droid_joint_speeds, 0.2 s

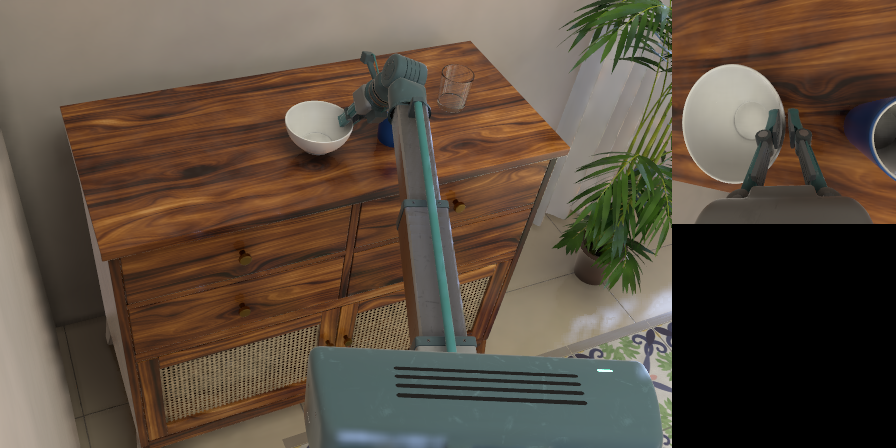R joints 19 102 238 205 23 -76 162, 1005 -237 75, 52 22 -83, 5 -97 -23, 10. Torso joints 490. Base. Camera -212 406 1122, 62 -33 -71, -39 -92 9

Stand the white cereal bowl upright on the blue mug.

[0.00, 0.22, 0.020, 0.022, -0.07, -0.16, 0.19, 1.00, 0.000, 0.000, 0.000, 0.00]
